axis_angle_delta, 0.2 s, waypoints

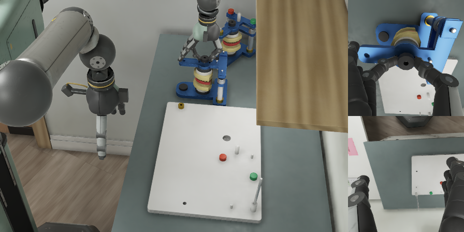R 351 -133 379, 0 0 -100, 0 100 0, 126, tips 0 -75 145, 23 74 147, 0 74 147, -23 74 147. L 571 451 172, -1 -1 -100, 100 -6 -1, 22, tips 0 21 144, 23 -82 144, 0 -19 146, -23 -86 142. Base. Camera 585 -939 1223, -6 72 -70, 100 9 0

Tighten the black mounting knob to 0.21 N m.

right position: 0.0 0.0 0.0; rotation: 0.69 -0.72 0.04 0.1
left position: -0.1 0.0 0.1; rotation: 0.00 0.00 -1.00 27.0; gripper: 0.7; thumb: 0.0 -1.6 -0.6; index: 0.0 0.2 0.0; middle: 0.0 2.3 -1.0; ring: 0.0 -0.1 0.0
base: 0.0 0.0 0.0
